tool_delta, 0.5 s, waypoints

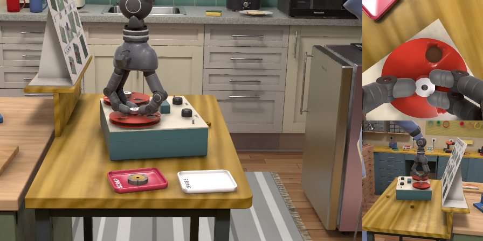R -101 410 1407, 0 100 0, -89 0 45, 14, tips 0 -20 158, 15 18 160, -15 16 159. Base. Camera 512, 1 29 96, 100 -2 0

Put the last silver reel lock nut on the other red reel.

R502501500499500580487t500507497i500494498m500494498 B500500501
